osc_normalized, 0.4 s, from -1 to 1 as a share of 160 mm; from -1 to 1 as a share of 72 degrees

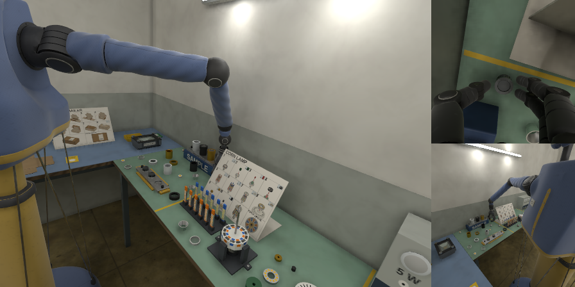R 376 -930 34, 0 0 -100, -74 67 0, 50, tips 0 -37 176, 15 36 178, -15 36 178. Base. Camera -833 -720 730, 93 -12 -36, -9 -99 10

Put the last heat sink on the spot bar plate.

[0.000, 0.004, -0.025, 0.000, 0.000, 0.000, 0.35, 0.000, 0.000, 0.000, 0.000, 0.000, 0.000, 0.000, 0.000, 0.000, 0.000, 0.000, 0.000]
